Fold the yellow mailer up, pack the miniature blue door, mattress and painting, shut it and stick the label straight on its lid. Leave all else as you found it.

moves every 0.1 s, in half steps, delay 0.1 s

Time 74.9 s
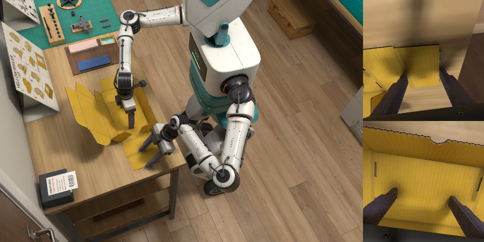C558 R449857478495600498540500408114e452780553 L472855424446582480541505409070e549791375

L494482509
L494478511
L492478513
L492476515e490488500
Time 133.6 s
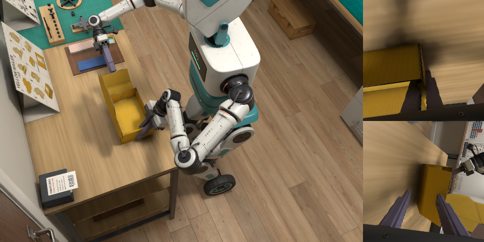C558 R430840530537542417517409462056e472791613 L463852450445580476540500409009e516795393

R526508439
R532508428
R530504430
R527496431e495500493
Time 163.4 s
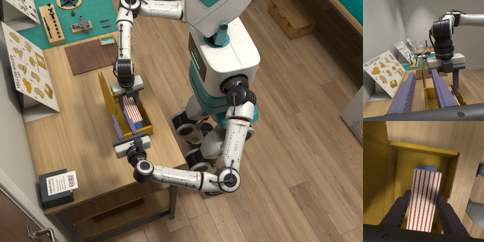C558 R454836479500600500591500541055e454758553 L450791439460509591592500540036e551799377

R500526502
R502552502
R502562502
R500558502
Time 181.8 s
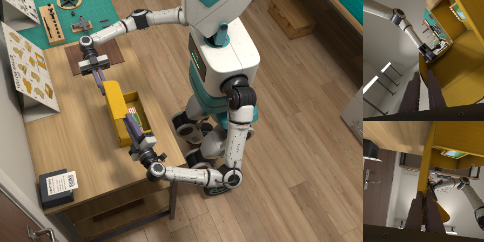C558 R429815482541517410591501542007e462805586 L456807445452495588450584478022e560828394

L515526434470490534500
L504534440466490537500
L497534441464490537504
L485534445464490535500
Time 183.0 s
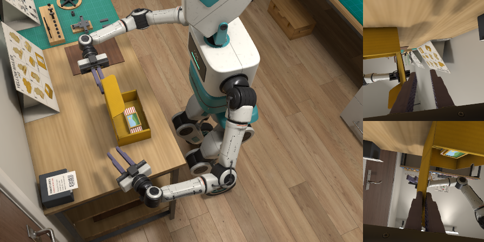C558 R429815482541517410591501542007e462805587 L442823416436517575424500436030e553826394

L500500500
L495502503500502500500
L469500529500508500500
L449498555500514500510
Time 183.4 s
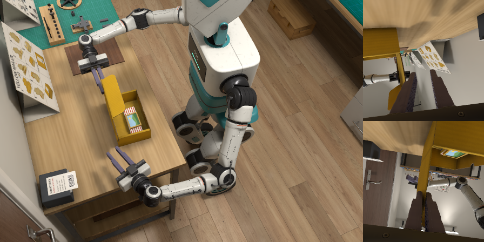C558 R429815482541517410591501542007e462805587 L441823417437517576423500436030e553826394

L485498554500516500500
L536500542500516500530
L548500544500518500500
L530500553500520500540
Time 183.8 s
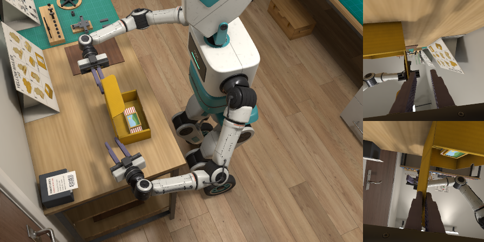C558 R429815483541517410591501542007e462805587 L441823428447517583416500446043e546826396

L510500562500522500522
L495500568500524500514e458494511
L481500566500520500500
L476500559500514500475
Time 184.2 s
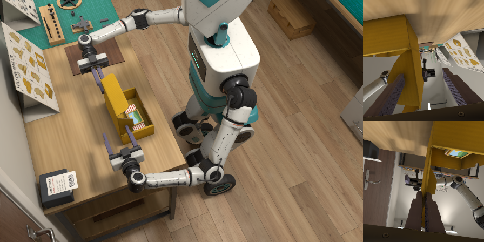C558 R429815483542517411590500543007e462805586 L443823441462517591408500461085e541826398

L481500545
L489500529500502500460
L497500516500500500460
L503500509500498500460
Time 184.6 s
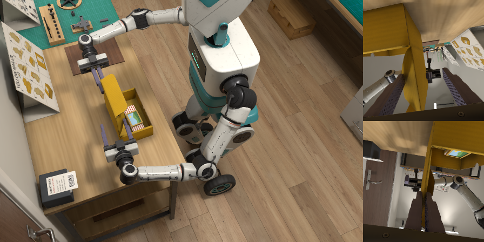C558 R428815483541517410591501542007e462805587 L440823449467517593406500467084e534826401

L503500505500498500460
L502500500500498500460
L500500500500500500460
L498500500500500500467
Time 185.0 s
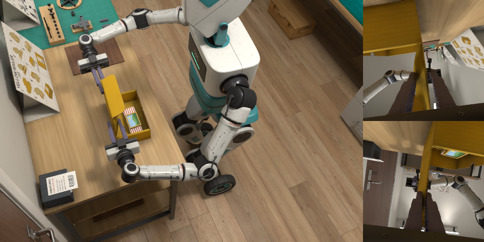C558 R428815483540517410591501541007e462805587 L440823450466517593406500466022e535827401

hold
hold
hold
L500500500500498498518
L500500498
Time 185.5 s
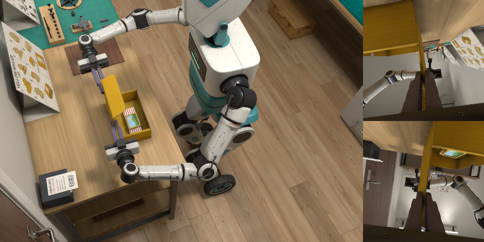C558 R429815483541517410591500542007e462805586 L440823450467517593406500466007e535826401

L504500490
L513498470
L527496446
L540496427
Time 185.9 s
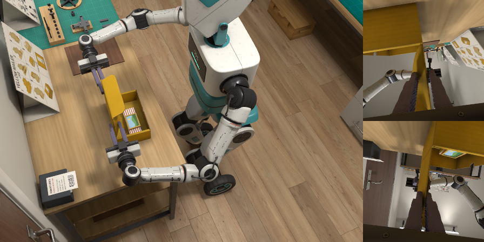C558 R429815482540517410591501541007e462805587 L443822445466517593406500466025e536826400

R502502502500500502500 L551498423496500499491
R513504506495500515500 L561498451477498494500
R525506510491500529500 L567496485455496489484
R531508511488500535500 L571496501445494487500e566450444
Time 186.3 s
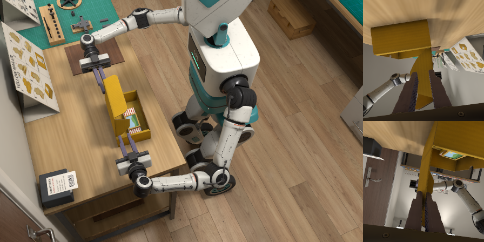C558 R430815483540517410591506541007e463805589 L453822433466525590407499465025e546823393

R530510513488500537500 L572498508446496485490e555442448
R528514513486500538500 L570500517446496483500
R526516512486498538500 L564500529446496483500
R527518510488498539500 L556502541446498483500
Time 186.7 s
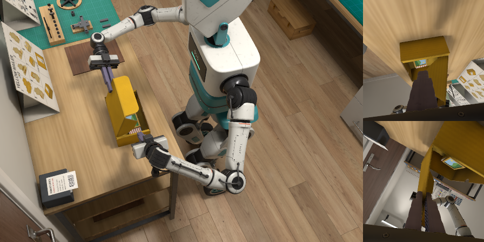C558 R437817485534519408586534538007e469809597 L468821434467564570408494462000e558811381

R525520510488498539500e528512529 L551502551446498483500
R525522510486498536500e528512527 L545502558446498483500
R522524512486500536500 L541502559446498483500e366454527
R523526510488500539500 L539502561446498481500e354426539
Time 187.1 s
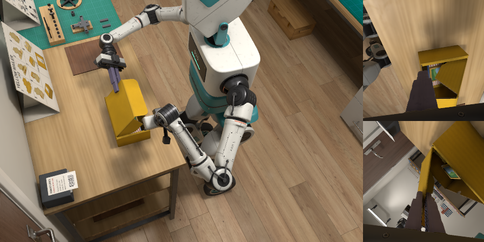C558 R443821487528518406570564533007e476812604 L481822447476592531408488463000e544803380

R521528509488498539500 L537502561448496482500e353410559
R519528509488498537500 L526504563461498488500e380414568
R515526506489498533500 L515506567479498493500e415428561
R510518504495500521500 L505510570493500495500e441444553
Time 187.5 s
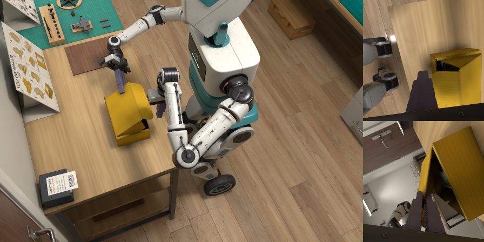C558 R447827489523515404548584525007e483816608 L488823461486599497407486466000e514785392

R504506501499500508500 L493512570498500498500e454448547
R500502500 L485514570e460452546
L484512564e468456546
L490506539e484474526
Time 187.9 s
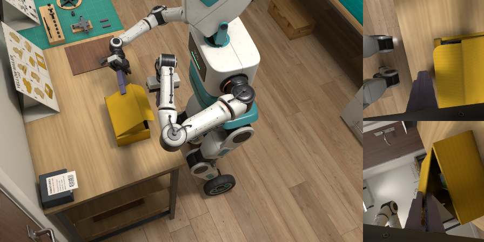C558 R448828490523515404543587523007e485818608 L486825474487599494407486466000e502773405

L496502514e497490504
L500500502e503498494
Le503500494
hold
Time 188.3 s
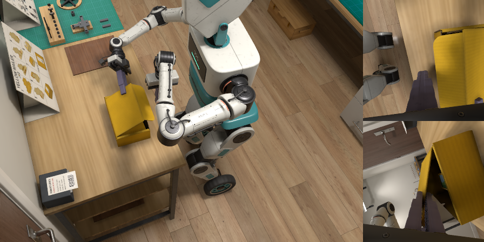C558 R448828490523515404543587523007e485818609 L485826479487599495407486465000e499769408

L494502499
L467522493
L439540486
L438540484
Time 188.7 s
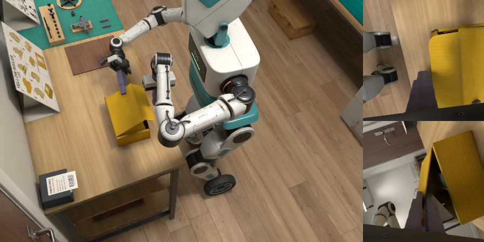C558 R448828490523515404543587524007e485818609 L480829478487599495407486466000e500770408

L450528484
L462516486
R502502500500498502500 L471506489
R506506501497498508500 L483502493
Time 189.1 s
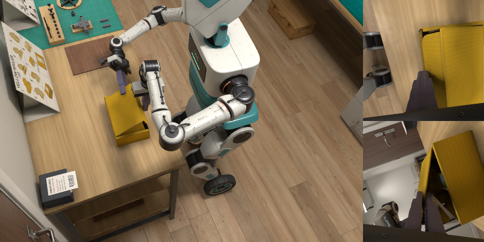C558 R448828490522515404543587523007e485818609 L470835475488599495407487466000e500774407

R508512503494498515500
R510518504493498519500
R510518502493498519500 L500492502
R508512501496498514500 L504466503
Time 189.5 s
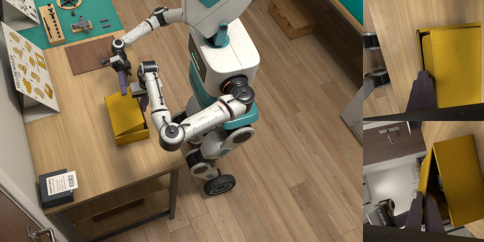C558 R448830490520514403535592520007e487820609 L469835475487599495407487466000e500775406

L504440503
L488440500
R500502500500498500500 L468458499
L457496503
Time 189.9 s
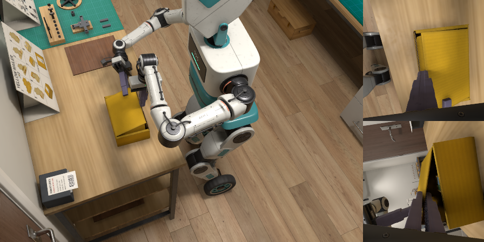C558 R450831490520513403529594519007e489822609 L467824475487599495407486465000e500769407

L459528505
L473528504
hold
R498500500
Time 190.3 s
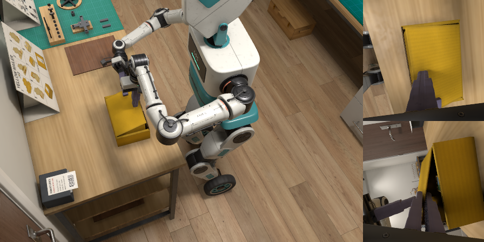C558 R450832490521513403529594519007e489822609 L460827475488599495407487466000e498771410

hold
R498500500500500500510
R498500502
R497500506
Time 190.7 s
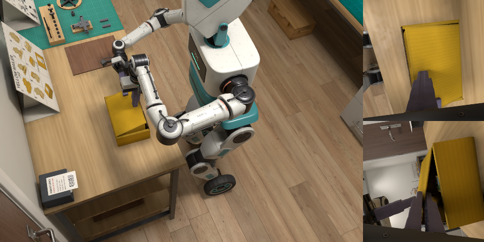C558 R449832490521513403529594519007e489822609 L460827475487599495407486466000e498771410

R494500515
R490498525
R484498546e514494512
R475498567e522502512
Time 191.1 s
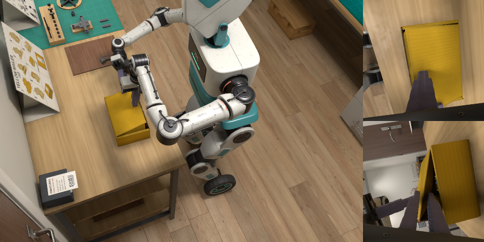C558 R448832495521513403529594519017e489821610 L460827475487599495407486466000e498771410

R471498582e522504512
R470496586505500497497e516502511 L500506500
R474490563523502483500 L502520502
R482488534542506468500 L504536503
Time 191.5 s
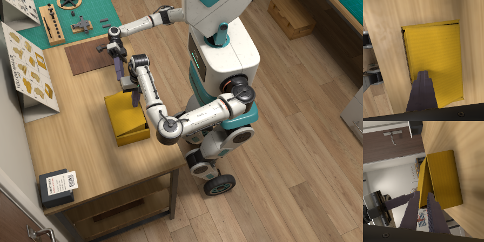C558 R441831512520516403532592522015e494821613 L460828475487599495407486466000e498770410

R485486520552510464497 L504544501
R485488520554514464495 L502542500
R481488517554520464500 L500536500
R479486515552524466500 L500530500
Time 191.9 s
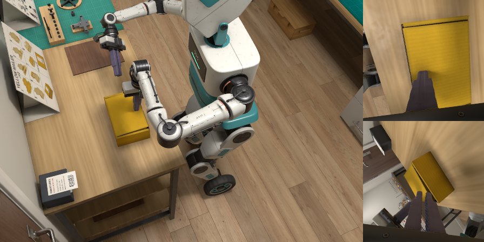C558 R438828517521546414557566549007e486808618 L461837476487599495407486466000e498775410

R476488508551526470500 L500522500
R473490502553528472500 L500518500
R472490496553532474500 L500514500
R473492494550536478493
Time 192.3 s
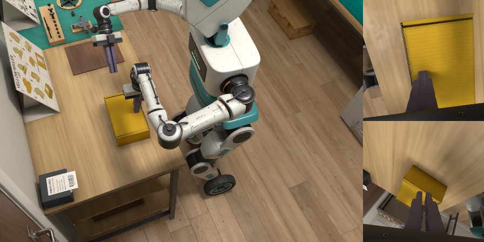C558 R433825518518573434579529554007e475799612 L461840476486599495407486466000e499777410

R473494492550540482500
R475494492547538485500
R483496493530524491500
hold
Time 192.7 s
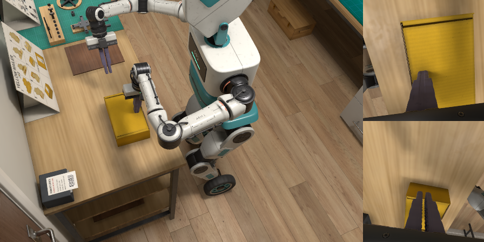C558 R427823517514590459594501535000e463792599 L461840476487599495407486466000e499777410

hold
hold
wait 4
R498502500
hold
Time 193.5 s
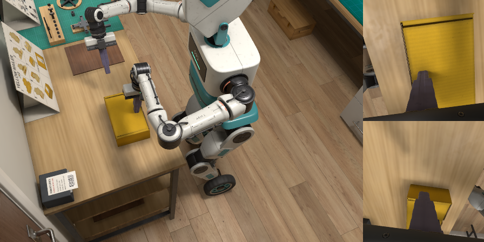C558 R427823517514591460594500533000e461791597 L461840476487599495407486466000e499777410

R498502500
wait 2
L492464485502502502510
L481420465501502508509
L466416434498504522500e535456447
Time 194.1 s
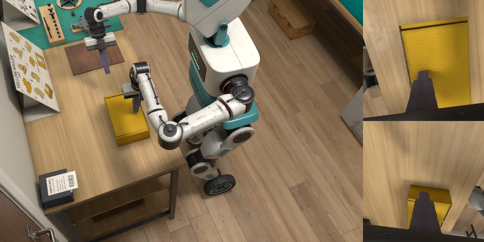C558 R427824517514591460594500533000e462791597 L459834473485599496407485466000e499776409

L452444405499508532511e559472422
L445462390498508538500
L443466388498508540507
L443472388496508540500
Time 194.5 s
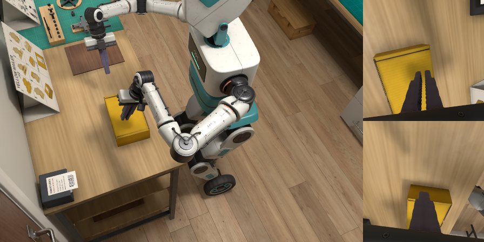C558 R427824517514591460594500533000e462791597 L449822452461592496412461471008e511770393

L444482386496508540511
L446496384496506540500
L448506382496506540504
L448514382494506539500
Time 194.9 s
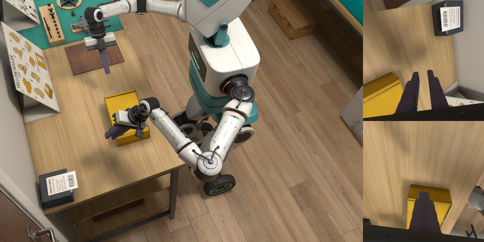C558 R427823517514591460594500533000e462791597 L437819427435576496427436477023e532775379

L448516382494506539503e583524475
L446518382496506540500e567522485
L445526388496506540504e546530493
L438554417495504534500
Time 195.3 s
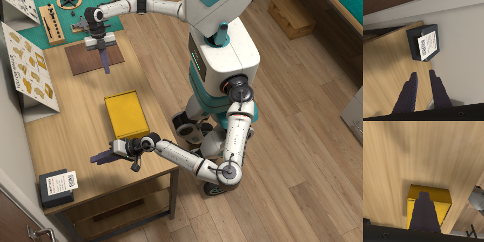C558 R427823517514591460594500533000e462791597 L425822400415553497448416484030e550780373

L437574451496502526500
L458554483
L486522498501500506500
hold
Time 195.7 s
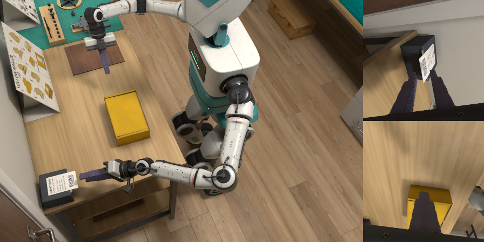C558 R427824517514591460594500533000e462791597 L415834391408540498461409488030e548791375

hold
hold
hold
hold
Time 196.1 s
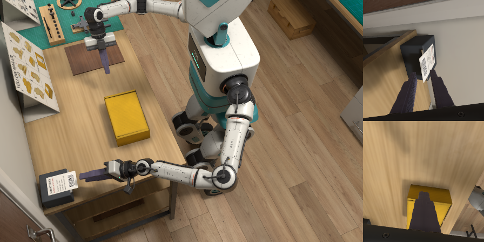C558 R427823517514591460594500533000e462791597 L415834391408539498462409487030e548792375

L498500502
hold
hold
hold
L476508498
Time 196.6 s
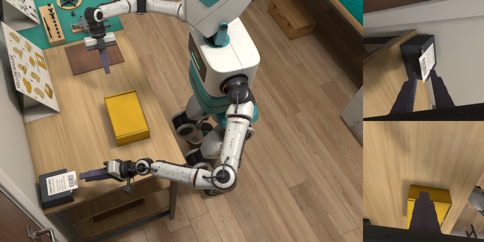C558 R427823517514591460594500533000e461791597 L415834391408539498462409487030e548792375

L456516497
L454520499
L464516498498500498470
L480504499
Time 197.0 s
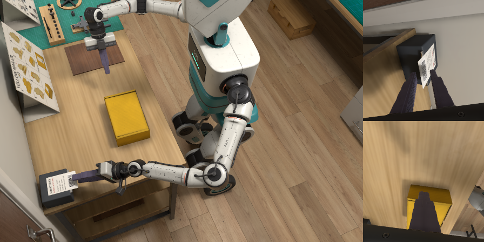C558 R427824517514591460594500533000e461791597 L406837391408539498461409487030e541794378

L494496499500498500500
L500494498
L500492500
hold
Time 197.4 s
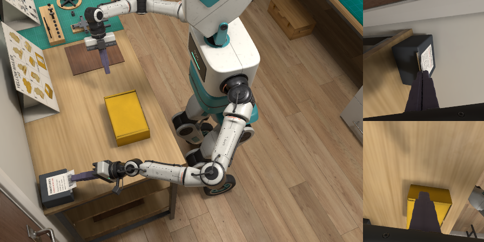C558 R427823517514591460594500533000e461791597 L404836391408539497462408488000e538793379

hold
hold
L527456508
L556412519
L577400535501500496500
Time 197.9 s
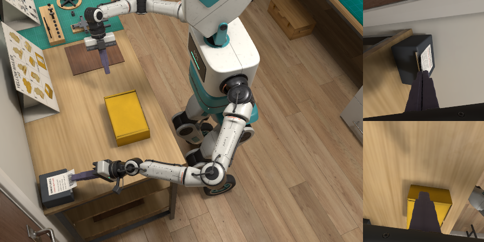C558 R426824517514591460594500533000e462791597 L406833392408539497461409487000e540791377

L582424554503500492500
L571454584504500490500
L557478611504500490500e498488498
L547492623504500488500
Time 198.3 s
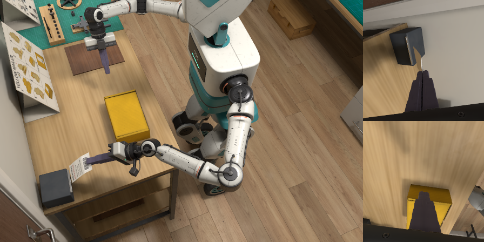C558 R427823517514591460594500533000e462791597 L423816404410543497458411486000e551783373

L544496627504500488500
L542496626504500490500
R501502496 L542498626504500490500
R507504471 L542500626504498488500e404506543
